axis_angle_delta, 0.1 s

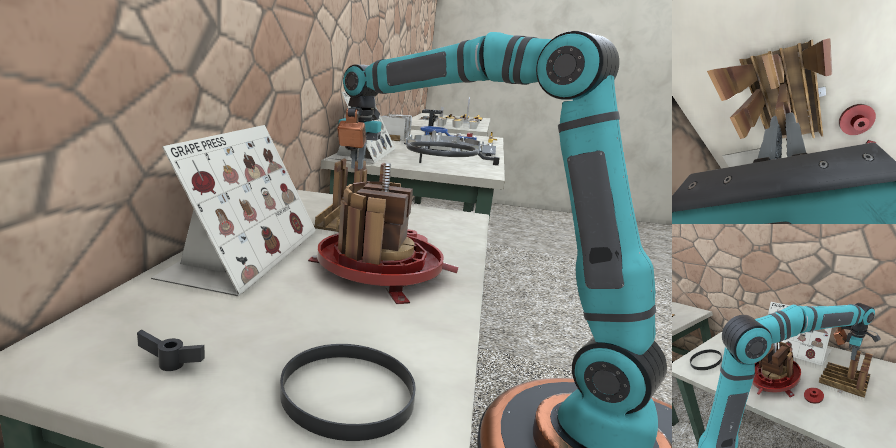R 675 -409 160, 0 0 -100, -99 10 0, 8. Base. Camera 465 961 418, 18 -94 -30, -98 -20 5

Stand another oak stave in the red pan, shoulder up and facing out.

position: -0.6 0.3 6.3; rotation: 0.02 0.02 -1.00 3.5; gripper: 0.0
